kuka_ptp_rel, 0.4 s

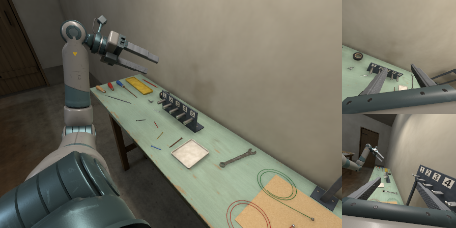R joints 41 39 -5 136 96 -64 172, 487 -108 340, 31 95 -11, 95 -29 12, 128. L joints 12 57 60 107 -90 107 30, 446 636 291, 82 -32 -48, 10 -75 66, 85. Torso joints 619. Camera 108 70 538, 50 64 -59, 79 -62 0

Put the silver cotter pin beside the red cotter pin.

R: PTP_REL {A1 -0.05, A2 -0.08, A3 -0.09, A4 -0.12, A5 -0.08, A6 0.01, A7 -0.12}
L: PTP_REL {A1 -19.20, A2 6.64, A3 -1.38, A4 -13.99, A5 8.15, A6 -6.61, A7 12.78}
L: GRIP(72.8)
